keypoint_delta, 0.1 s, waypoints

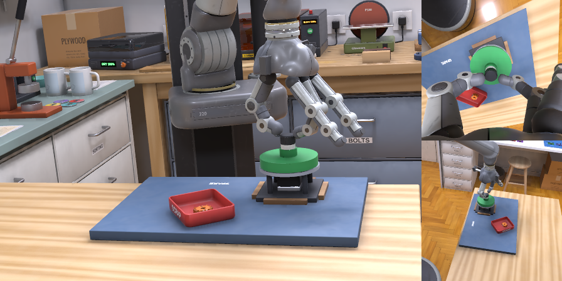R 115 315 1237, 0 100 0, 77 0 -64, 25, tips 0 -25 158, 30 124 157, 0 23 161, -30 123 159. Camera 445, -2 25 97, 100 8 0

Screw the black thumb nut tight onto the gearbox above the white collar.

R502500502485500473515500527t500500500i500500500m500500500r500502498
